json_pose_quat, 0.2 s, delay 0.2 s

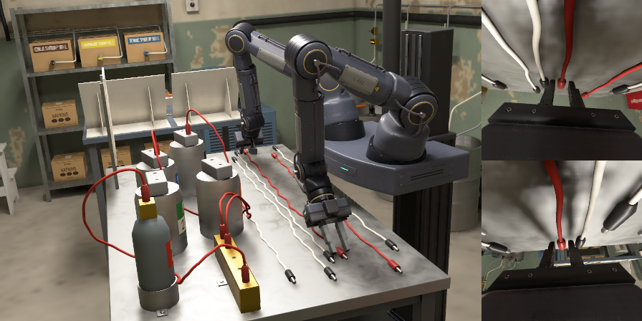R 218 -609 818, -10 -70 -71, 99 -14 0, 25. L 349 296 819, 7 70 -71, -99 10 0, 25. Base. Camera 989 1309 1447, -34 -89 -31, -92 38 -7
{"right": {"position": [0.218, -0.609, 0.818], "rotation": [0.248, 0.699, 0.605, -0.289], "gripper": 0.025}, "left": {"position": [0.349, 0.296, 0.819], "rotation": [0.282, -0.619, 0.686, 0.258], "gripper": 0.025}, "base": [0.000, 0.000, 0.000]}

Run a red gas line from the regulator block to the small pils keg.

{"right": {"position": [0.218, -0.610, 0.817], "rotation": [0.251, 0.699, 0.604, -0.291], "gripper": 0.000}, "left": {"position": [0.349, 0.298, 0.817], "rotation": [0.281, -0.622, 0.683, 0.260], "gripper": 0.000}}
